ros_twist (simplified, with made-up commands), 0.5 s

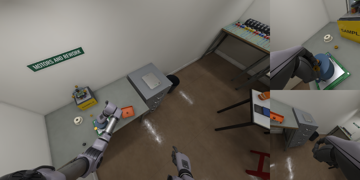R 232 -251 246, 0 -1 -100, 100 0 0, 0, tips 32 78 94, 26 110 121, 5 41 64, -11 37 59, -27 36 54. L 330 355 140, 2 1 -100, 73 -68 0, 16, tips 16 -33 124, 22 -64 125, 5 -64 126, -12 -43 56, -28 -40 51. Base. Camera 223 21 1019, 47 15 -87, 31 -95 0

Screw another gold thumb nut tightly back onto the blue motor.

right_twist: {linear: {x: 0.000, y: 0.000, z: 0.000}, angular: {x: 0.00, y: 0.00, z: 0.00}}
right_gripper: {position: 0.000}
right_thumb: {thumb_x: 0.000, thumb_y: 0.000, thumb_z: 0.000}
right_index: {index_x: 0.000, index_y: 0.000, index_z: 0.000}
right_middle: {middle_x: 0.000, middle_y: 0.000, middle_z: 0.000}
right_ring: {ring_x: 0.000, ring_y: 0.000, ring_z: 0.000}
right_little: {little_x: 0.000, little_y: 0.000, little_z: 0.000}
left_twist: {linear: {x: -0.015, y: -0.035, z: 0.001}, angular: {x: -0.01, y: 0.01, z: 0.34}}
left_gripper: {position: 0.001}
left_thumb: {thumb_x: -0.003, thumb_y: 0.013, thumb_z: 0.007}
left_index: {index_x: 0.000, index_y: -0.005, index_z: 0.001}
left_middle: {middle_x: 0.000, middle_y: -0.005, middle_z: 0.003}
left_ring: {ring_x: 0.000, ring_y: 0.000, ring_z: 0.000}
left_little: {little_x: 0.000, little_y: 0.000, little_z: 0.000}
cmd_vel: {linear: {x: 0.000, y: 0.000}, angular: {z: 0.000}}
